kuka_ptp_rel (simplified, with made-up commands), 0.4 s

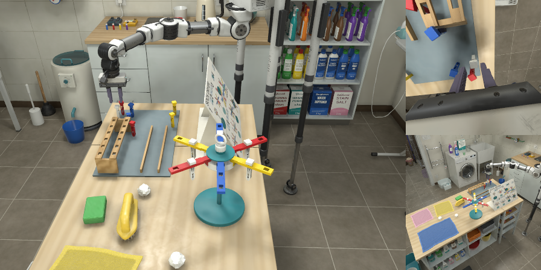R joints 13 95 -96 45 -82 89 -35, 924 106 972, 0 0 -100, 92 -40 0, 33. Torso joints 684. Base. Camera 1201 1535 1741, -36 -74 -57, -89 45 -1

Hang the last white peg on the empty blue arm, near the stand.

PTP_REL {A1 0.08, A2 -1.78, A3 -0.78, A4 0.24, A5 -0.72, A6 -1.82, A7 2.69}
